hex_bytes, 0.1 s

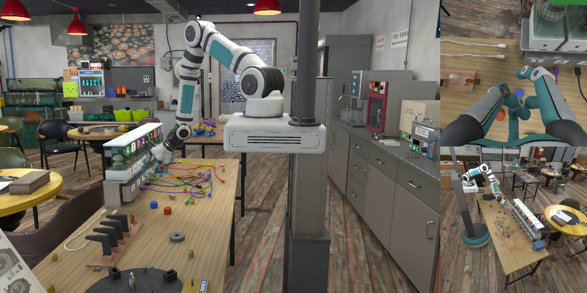R -332 421 1456, -67 74 1, 61 55 56, 39, tips 0 28 100, 20 -6 147, 16 22 108, -16 22 109, -20 -6 146. Base. Camera 1418, 0 21 98, 100 1 0

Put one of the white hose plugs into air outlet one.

7E77D281284B799734C15800800800800800800800800800800800800800800800800800800
